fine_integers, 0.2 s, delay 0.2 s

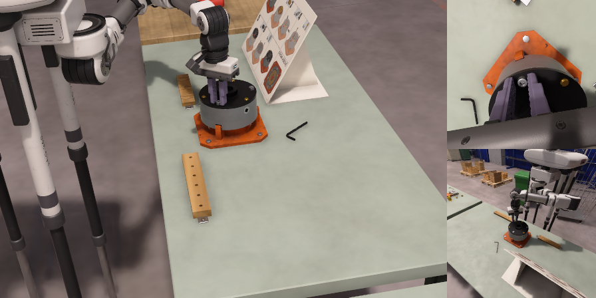R 564 44 130, 0 0 -100, -88 48 1, 19. Base. Camera 661 -1490 976, -5 83 -55, 100 2 -6
56376,4352,12997,16082,-26961,-74,1850,0,0,0

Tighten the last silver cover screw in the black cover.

56303,4309,12986,26638,-16634,38,1850,-5,-2,1
